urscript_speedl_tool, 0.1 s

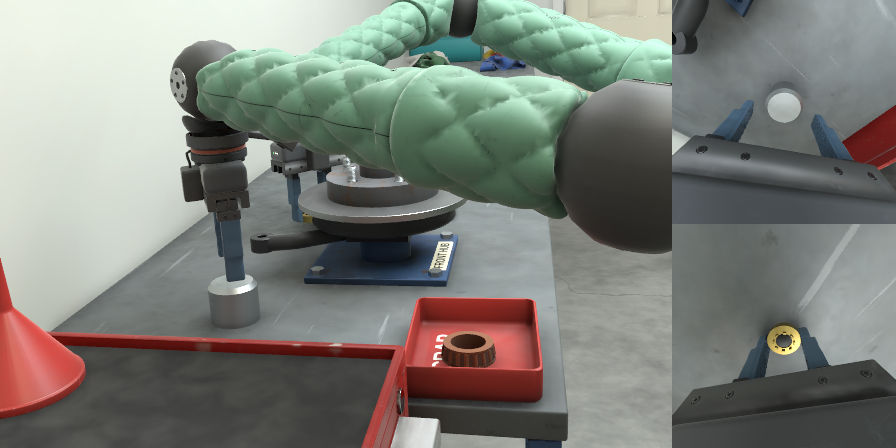R -64 347 1247, 0 100 -1, 84 1 54, 42. L -145 294 875, 0 100 1, 24 1 -97, 81. Camera 373, -2 29 96, 100 7 0

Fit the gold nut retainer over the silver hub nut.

speedl(in_tool([-0.034, -0.004, -0.211, 0.00, 0.00, 0.00]), a=5) # right
rq_move(180) # right
speedl(in_tool([0.000, 0.001, 0.000, 0.00, 0.00, 0.00]), a=5) # left
rq_move(66) # left
